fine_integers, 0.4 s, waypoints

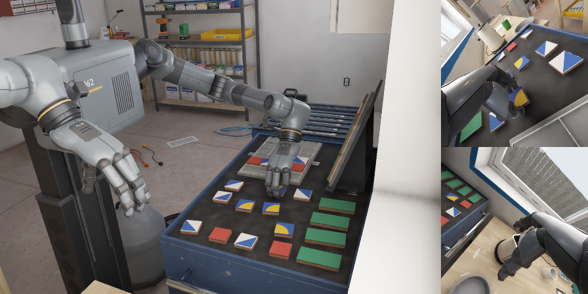R 418 -332 272, -1 0 -100, 100 0 -1, 96, tips 17 -13 122, 29 106 123, 6 107 125, -18 107 121. L 534 167 20, 0 -1 -100, 1 100 -1, 40, tips 17 -17 123, 26 -74 125, 6 -73 125, -13 -40 63. Base. Camera 844 -728 597, -43 80 -42, 89 45 -7
41821,-33206,27162,-22169,-22220,69,9600,1686,-1272,12193,2906,10597,12349,560,10701,12461,-1797,10680,12108,53353,16655,2044,194,31375,-110,3974,1700,-1718,12329,2595,-7369,12525,560,-7314,12498,-1316,-4008,6323,0,0,0

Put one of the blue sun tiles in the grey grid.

41800,-33222,27165,-22170,-22220,65,9600,1682,-1266,12195,2905,10593,12350,560,10697,12462,-1797,10676,12109,52890,19765,5608,56,31529,-864,2519,1758,-2656,12184,2593,-6840,12401,560,-6800,12379,-1319,-4012,5909,-2,1,-2
